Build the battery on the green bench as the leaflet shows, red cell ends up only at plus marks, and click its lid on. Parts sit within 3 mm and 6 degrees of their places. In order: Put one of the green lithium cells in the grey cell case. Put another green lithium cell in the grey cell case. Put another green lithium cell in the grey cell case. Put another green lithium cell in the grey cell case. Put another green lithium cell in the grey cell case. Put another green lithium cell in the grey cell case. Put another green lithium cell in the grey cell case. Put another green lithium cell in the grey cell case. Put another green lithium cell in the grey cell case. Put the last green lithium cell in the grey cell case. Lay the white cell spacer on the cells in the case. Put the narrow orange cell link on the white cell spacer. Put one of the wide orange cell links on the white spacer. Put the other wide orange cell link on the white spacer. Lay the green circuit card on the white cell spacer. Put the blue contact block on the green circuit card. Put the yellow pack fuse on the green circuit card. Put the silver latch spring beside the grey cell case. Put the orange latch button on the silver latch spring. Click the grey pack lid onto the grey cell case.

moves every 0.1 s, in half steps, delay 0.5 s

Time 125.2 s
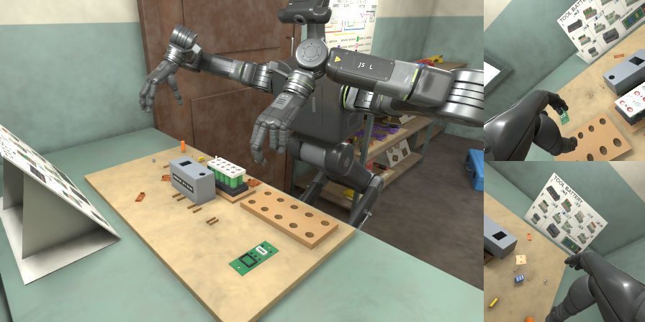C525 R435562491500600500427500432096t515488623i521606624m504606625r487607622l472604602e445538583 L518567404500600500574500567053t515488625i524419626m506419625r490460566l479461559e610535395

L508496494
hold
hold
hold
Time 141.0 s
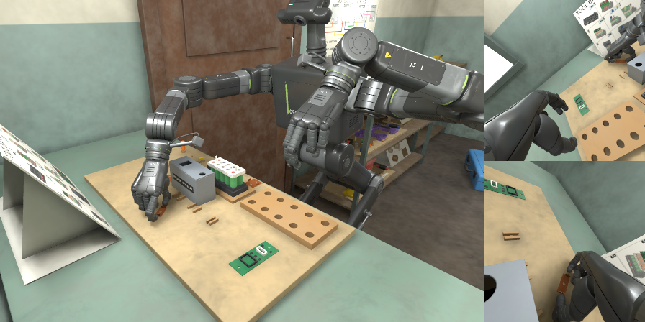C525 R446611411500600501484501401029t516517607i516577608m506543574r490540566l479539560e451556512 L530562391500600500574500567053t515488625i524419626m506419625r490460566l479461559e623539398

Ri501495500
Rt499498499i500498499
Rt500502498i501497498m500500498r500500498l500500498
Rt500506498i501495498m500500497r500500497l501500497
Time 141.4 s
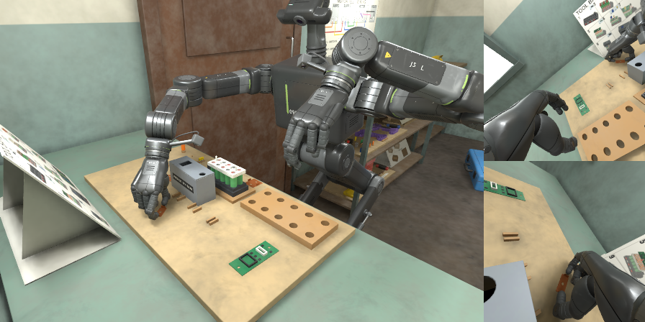C525 R446610411500600501484501401021t517522607i517573608m506543574r490540566l479539560e451555512 L530562391500600500574500567053t515488625i524419626m506419625r490460566l479461559e623539398

Rm500500497
Rt500507498i501492498m500500497r500500497l501501497
Rt500508498m500500497r500500497
Rm500500497l500500498
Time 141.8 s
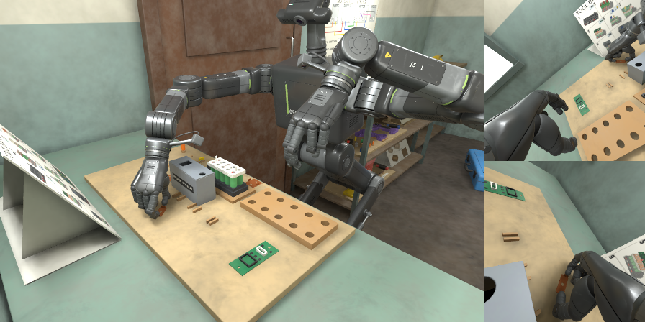C525 R446610410500600501484501401021t517521607i517569608m506543574r490540566l479539560e451555512 L530562391500600500574500567053t515488625i524419626m506419625r490460566l479461559e623539398

Rm500500497r500500497l500500498
hold
Rm500500497r500501497l500501498
R501482504 L508498494
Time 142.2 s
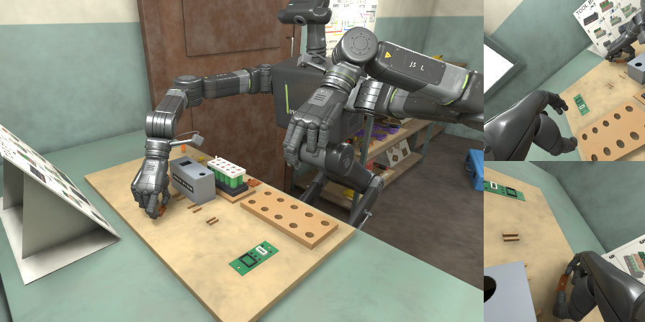C525 R446610411500600501484501401020t517522607i517570608m506544570r490540562l479540555e451555512 L530562391500600500574500567053t515488625i524419626m506419625r490460566l479461559e623539398

R501450504m500500497r499501498l500501498 L525498477
R510418507500502500500 L536496465
R526402514501504499500 L539496465
R543410522504512499500m500501499r500501499l500501499e500440508 L529498475
R554430527507524498500e504436507 L514500488
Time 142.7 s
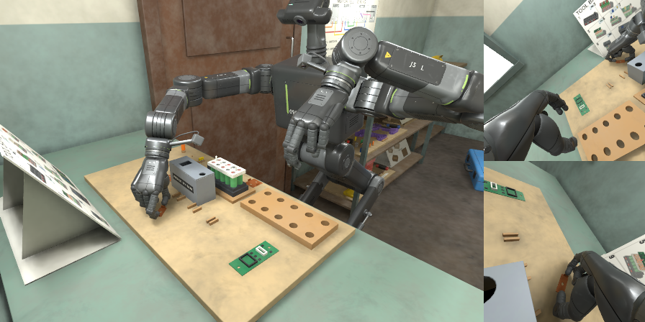C525 R446610411500600501484501401020t517522607i517570608m506544566r491541558l479540553e451555512 L530562391500600500574500567053t515488625i524419626m506419625r490460566l479461559e623539398

R569452533508532497500
R583470538510536496500
R590478542510538496500
R596480545511538494500 L500496503
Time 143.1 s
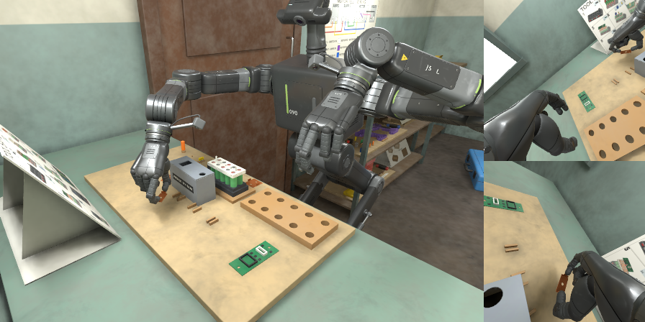C525 R449595412500600502482502402020t517522607i517570608m506544564r490541557l478541551e451546514 L537562384499600500574500567053t515488625i524419626m506419625r490460566l479461559e630542400

R596482545511538494500e525460480
R596482545510538493500e528456480
R590486542510536493500
R577492538508534494500
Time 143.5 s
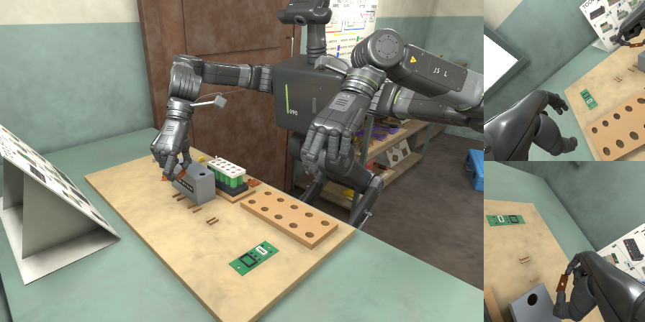C525 R462587418503600507464507407020t517522607i517570608m506545563r490542556l478542551e452538515 L538563383500600500574500567053t515488625i524419626m506419625r490460566l479461559e630542400

R559502529507524496500
R534522516504512496500
R514528508
R504518504
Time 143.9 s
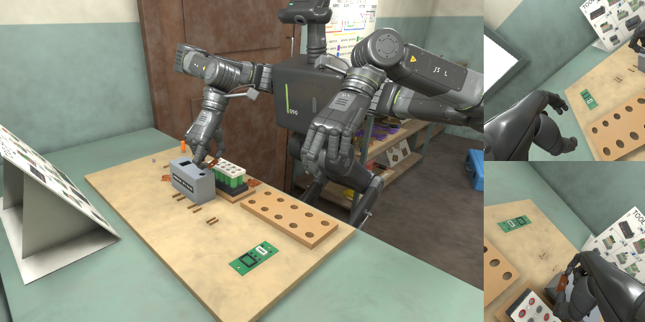C525 R483583428510599512439515422020t517522607i517570608m506545563r490542556l478542551e457528512 L538563383500600500574500567053t515488625i524419626m506419625r490460566l479461559e630543400

hold
hold
hold
hold
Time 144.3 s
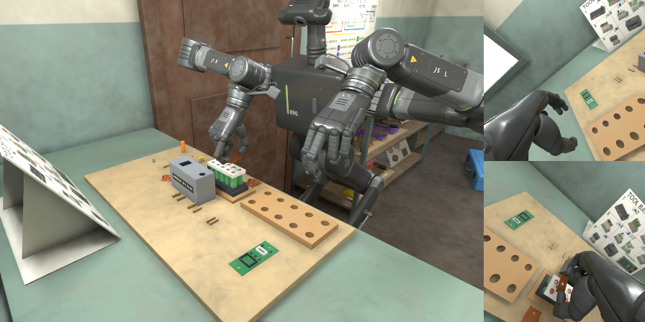C525 R493585432515598514429520433020t517522607i517570608m506545563r490542556l478542551e459528509 L538562383500600500574500567053t515488625i524419626m506419625r490460566l479461559e630543400

hold
hold
R500500503500502503500
R500502503501504504500
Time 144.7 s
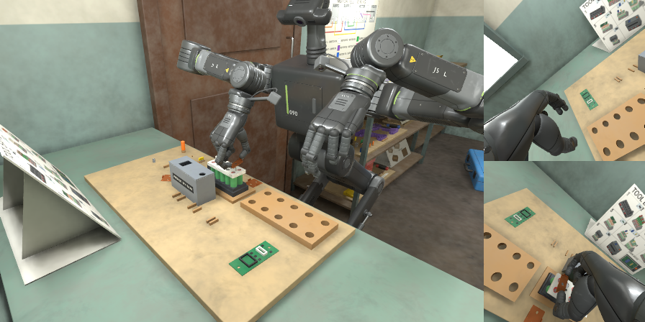C525 R494587432515598514429520432020t517522607i517570608m506545563r490542556l478542551e459528509 L538562383500600500574500567053t515488625i524419626m506419625r490460566l479461559e630543400

R500504503503506506500
R500506503
R500506506
hold
R503500506497500503500
R503500506492500509500t501508497r500501499
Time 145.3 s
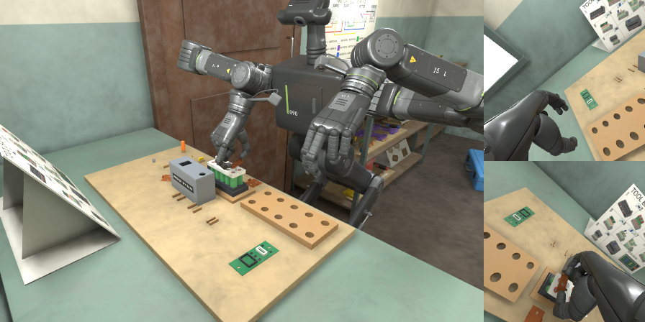C525 R494587432513598515428520434020t517522607i517570608m506545563r490542556l478542551e460528507 L538562383500600500574500567053t515488625i524419626m506419625r490460566l479461559e630543400

R503502506488498513500
R501506504489500512500
R500508503492500509500
R500510503493500507500
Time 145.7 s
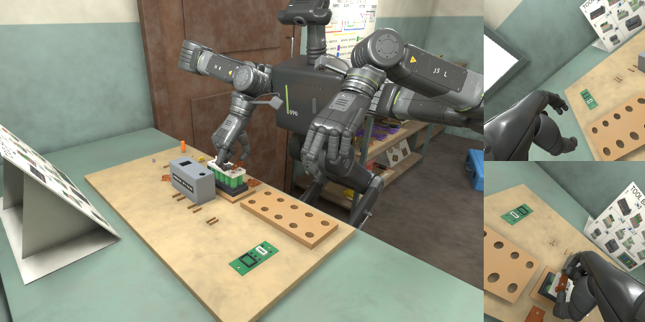C525 R494589433512598515427519435020t517522607i517570608m506545563r490542556l478542551e460528507 L538562383500600500574500567053t515488625i524419626m506419625r490460566l479461559e630543400

R501510504493500507500
R503508503492500509500
R503506503493500507500e504492499
R500502503
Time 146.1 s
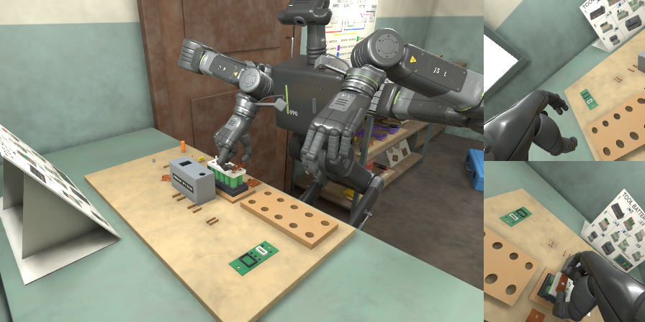C525 R494590433505600508426509434020t517522607i517570608m506545563r490543556l478542551e460527507 L538562383500600500574500567053t515488625i524419626m506419625r490460566l479461559e630543400

hold
hold
hold
Rt500505498i501494498
